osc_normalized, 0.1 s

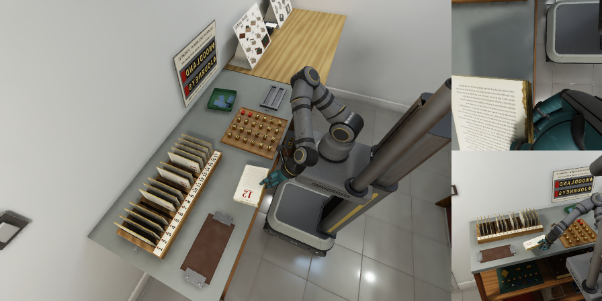R 296 326 107, 70 59 -41, -25 -34 -91, 10, tips 13 32 103, 18 55 104, 3 53 104. Base. Camera 237 741 887, 28 -52 -81, -91 -42 -4

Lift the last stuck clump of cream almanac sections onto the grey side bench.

[-0.021, 0.056, -0.025, 0.006, -0.043, -0.097, 1.00, 0.000, 0.000, 0.000, 0.000, 0.000, 0.000, 0.000, 0.000, 0.000, 0.000, 0.000, 0.000]
